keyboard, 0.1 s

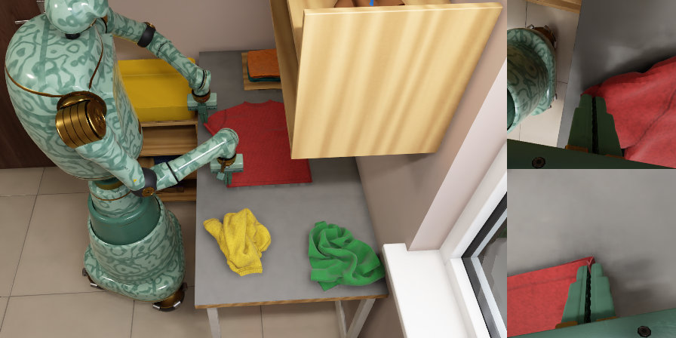R -93 1365 1034, 0 100 0, -100 0 -6, 2. L -195 1365 1338, 1 100 1, 100 -1 5, 2. Base. Camera 2193, 0 78 62, 100 0 0

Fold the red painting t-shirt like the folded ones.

R> a9 x2 L> a8 s1 z2
